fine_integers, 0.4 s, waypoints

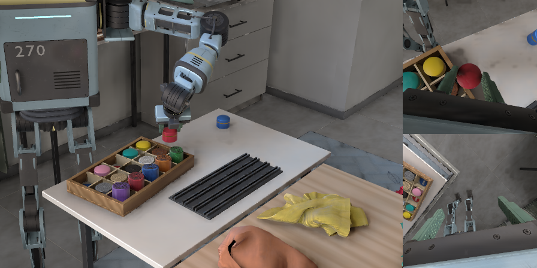R 385 -197 371, 0 0 -100, 0 -100 0, 110. L 268 380 106, -57 4 -82, 6 100 0, 48. Base. Camera 2035 0 1025, -86 24 -46, 25 97 3
38489,-19681,37104,31391,17,23,11000,26842,37982,10637,-782,-25300,-299,4848,0,0,0

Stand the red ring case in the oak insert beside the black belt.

38525,-19705,37100,31400,14,19,11000,30656,28592,11505,-771,-25305,-242,4657,-6,-14,0
